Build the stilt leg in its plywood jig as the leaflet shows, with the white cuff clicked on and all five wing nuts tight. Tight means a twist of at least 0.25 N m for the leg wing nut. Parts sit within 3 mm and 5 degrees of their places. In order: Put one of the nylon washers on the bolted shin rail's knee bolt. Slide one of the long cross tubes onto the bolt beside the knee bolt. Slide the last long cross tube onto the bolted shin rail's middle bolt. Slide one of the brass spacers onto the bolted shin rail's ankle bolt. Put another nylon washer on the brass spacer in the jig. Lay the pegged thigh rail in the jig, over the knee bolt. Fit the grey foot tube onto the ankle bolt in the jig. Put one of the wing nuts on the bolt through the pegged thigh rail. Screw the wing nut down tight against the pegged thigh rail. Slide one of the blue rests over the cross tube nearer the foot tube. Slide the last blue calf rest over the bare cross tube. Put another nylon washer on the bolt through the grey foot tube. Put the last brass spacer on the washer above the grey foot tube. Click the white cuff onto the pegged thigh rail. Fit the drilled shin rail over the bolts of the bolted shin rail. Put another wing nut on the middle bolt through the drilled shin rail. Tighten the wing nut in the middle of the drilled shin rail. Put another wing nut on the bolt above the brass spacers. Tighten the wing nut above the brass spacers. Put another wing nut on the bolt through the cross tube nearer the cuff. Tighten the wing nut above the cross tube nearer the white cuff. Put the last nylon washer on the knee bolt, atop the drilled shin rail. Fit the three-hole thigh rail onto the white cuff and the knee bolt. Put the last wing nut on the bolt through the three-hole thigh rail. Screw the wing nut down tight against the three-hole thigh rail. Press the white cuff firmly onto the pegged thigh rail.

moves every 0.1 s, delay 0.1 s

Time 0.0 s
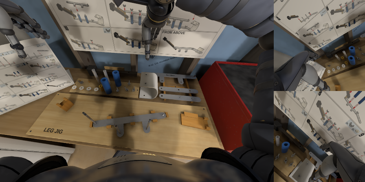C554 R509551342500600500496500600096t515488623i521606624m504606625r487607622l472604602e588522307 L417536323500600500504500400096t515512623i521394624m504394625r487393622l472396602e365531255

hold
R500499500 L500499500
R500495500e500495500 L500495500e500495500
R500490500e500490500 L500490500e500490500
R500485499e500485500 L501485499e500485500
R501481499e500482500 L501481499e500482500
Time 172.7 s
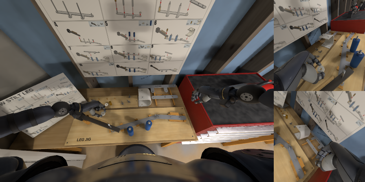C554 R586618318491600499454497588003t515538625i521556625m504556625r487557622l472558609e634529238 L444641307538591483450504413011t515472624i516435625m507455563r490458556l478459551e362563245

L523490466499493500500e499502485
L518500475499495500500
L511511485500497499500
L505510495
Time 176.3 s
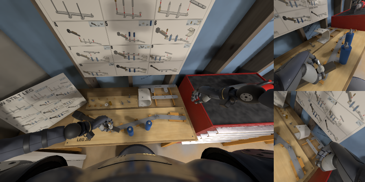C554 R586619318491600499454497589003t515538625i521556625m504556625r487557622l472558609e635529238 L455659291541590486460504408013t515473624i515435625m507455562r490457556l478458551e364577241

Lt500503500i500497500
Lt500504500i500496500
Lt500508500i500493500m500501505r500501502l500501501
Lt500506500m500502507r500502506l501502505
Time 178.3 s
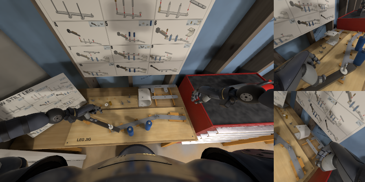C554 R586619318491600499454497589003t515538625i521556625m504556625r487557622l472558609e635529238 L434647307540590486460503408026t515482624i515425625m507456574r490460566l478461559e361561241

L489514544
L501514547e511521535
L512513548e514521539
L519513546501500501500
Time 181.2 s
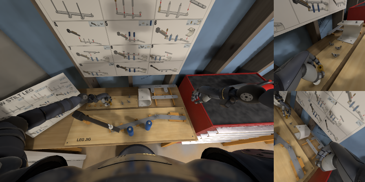C554 R586618318491600499454497589003t515538625i521556625m504556625r487557622l472558609e634529238 L441673345539591486460503408008t515470625i516436626m506456574r490460566l479461560e380590271

Lt500490497i501510497m500500498r500500498l500500498
Lt501484494i502515494m500500497r500500497
L500498499t502482494i503517494m500500497r500500497l501500497
L501490498500501500500t502481494i503518494m500500497r500500497
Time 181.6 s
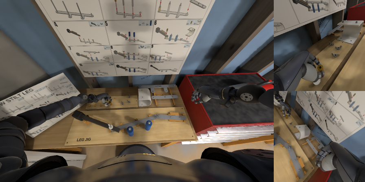C554 R586618318491600499454497589003t515538625i521556625m504556625r487557622l472558609e634529238 L441673345539591486460503408006t515468625i515438626m506456573r490460565l479461558e380590271

L502480495500503500500m500500497r500500497l501499497
L504470486500506500500m500500497r500500497e486478495
L506465476500509500500m500500497r500500497l500500498e483475491
L509464468500511499500m500500497r500500497l500500498e483476487
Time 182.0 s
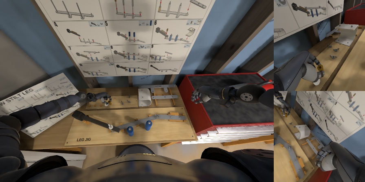C554 R586618318491600499454497589003t515538625i521556625m504556625r487557622l472558609e635529238 L442666342538591484456503410005t515468625i515438626m507456569r490460561l479460555e376584269

L510465463499513499500e484479484
L511465461499514500500m500500497r500499498l500499498
L512466460500515500500
L512467460500516500500
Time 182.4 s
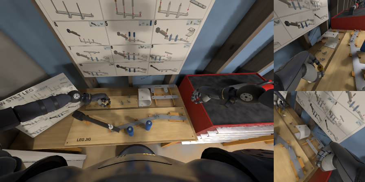C554 R586618318491600499454497589003t515538625i521556625m504556625r487557622l472558609e635529238 L446650327535591478440503420006t515468625i515438626m507456566r490460558l479460553e369574263

L512469459499515499500m500499498r500499499l500499499
L512470458499515499500
L512471458499514500500
L511477459499512500500r499499499
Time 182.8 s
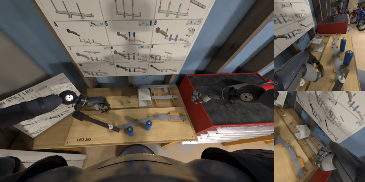C554 R586618318491600499454497589003t515538625i521556625m504556625r487557622l472558609e634529238 L450637309529591471424504435006t515468625i515438626m507455563r490459557l478458551e365568255

L510486461499510499500
L508499472499508499500
L505509485500505500500
L502509494500503500500
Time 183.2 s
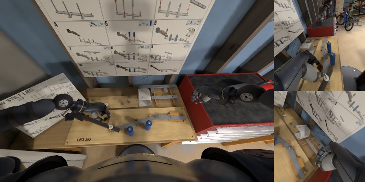C554 R586618318491600499454497589003t515538625i521556625m504556625r487557622l472558609e634529238 L454631293525591466415503447006t515468625i515438626m507455563r490458556l478458551e363565251

hold
L500500500499500500500
hold
hold
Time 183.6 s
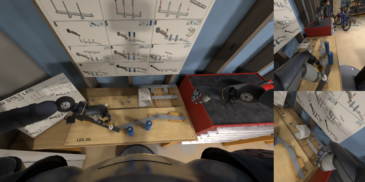C554 R586618318491600499454497589003t515538625i521556625m504556625r487557622l472558609e635529238 L455633291524591465414503449006t515468625i515438626m507455563r490458556l478458551e363565251

hold
L500502501501500500500
L500504501
L500505500501500501500
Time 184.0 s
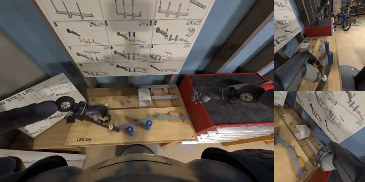C554 R586618318491600499454497589003t515538625i521556625m504556625r487557622l472558609e634529238 L455633291524591466414503449006t515468625i515438626m507455563r490458556l478458551e363566251

L500504500
L500504499
L499505500
L500505500
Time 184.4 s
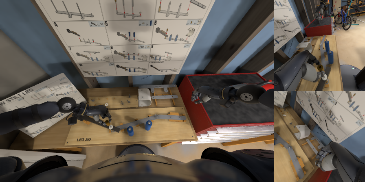C554 R586618318491600499454497589003t515538625i521556625m504556625r487557622l472558609e634529238 L455636291523591466414503449006t515468625i515438626m507455563r490458556l478458551e363566251

L500504500
L500504500
L500504500
hold
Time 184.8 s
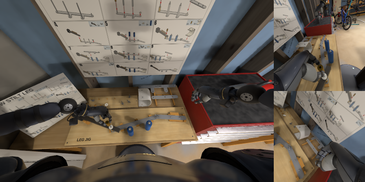C554 R586618318491600499454497589003t515538625i521556625m504556625r487557622l472558609e634529238 L455638292523591467414503449006t515468625i515438626m507455563r490458556l478458551e363567252

hold
L500500500
hold
L500501499
L500507499e501500503
L500515500e502503505
